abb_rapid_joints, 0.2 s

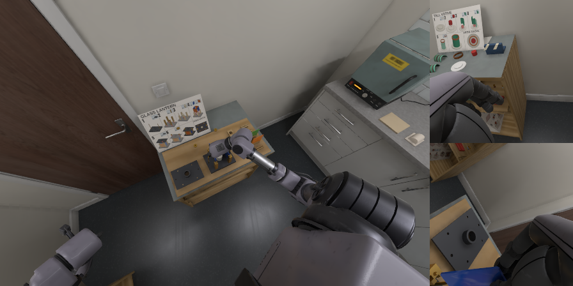R joints -10 24 118 50 -67 -73, 432 -280 1085, 43 -9 -90, 27 96 3, 0, tips 14 40 124, 21 52 125, 5 52 125, -12 43 56, -28 40 51. L joints 11 19 113 161 112 -82, 479 360 1159, 34 0 -94, 19 -98 7, 96, tips 15 12 123, 26 -105 124, 5 -106 125, -16 -106 122, -40 -102 103. Torso joints 728. Base. Camera 204 -47 1822, 32 -34 -88, -73 -69 0
T_ROB_R: MoveAbsJ [-10.3,23.5,118.0,49.7,-67.2,-73.0], vmax, fine, tool0;
T_ROB_R: g_MoveTo 0.0;
T_ROB_R: Set_thumb [14.5,39.9,123.5];
T_ROB_R: Set_index [20.9,52.4,125.1];
T_ROB_R: Set_middle [5.0,52.0,124.9];
T_ROB_R: Set_ring [-11.8,43.2,56.0];
T_ROB_R: Set_little [-27.7,39.9,51.1];
T_ROB_L: MoveAbsJ [10.9,18.8,113.3,161.2,112.0,-82.4], vmax, fine, tool0;
T_ROB_L: g_MoveTo 96.0;
T_ROB_L: Set_thumb [15.0,12.0,123.1];
T_ROB_L: Set_index [25.9,-105.4,124.4];
T_ROB_L: Set_middle [5.0,-106.2,125.3];
T_ROB_L: Set_ring [-16.1,-106.4,121.7];
T_ROB_L: Set_little [-39.7,-102.0,103.2];
Set_torso [727.7];
Set_base [0.0,0.0,0.0];

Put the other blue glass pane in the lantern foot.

T_ROB_R: MoveAbsJ [-11.2,22.8,117.3,49.1,-64.6,-75.0], vmax, fine, tool0;
T_ROB_R: Set_thumb [17.5,61.3,114.7];
T_ROB_R: Set_index [19.8,40.6,120.0];
T_ROB_R: Set_middle [5.0,41.4,119.2];
T_ROB_R: Set_ring [-11.6,42.5,55.8];
T_ROB_R: Set_little [-27.5,39.9,51.0];
Set_base [0.1,0.0,0.0];
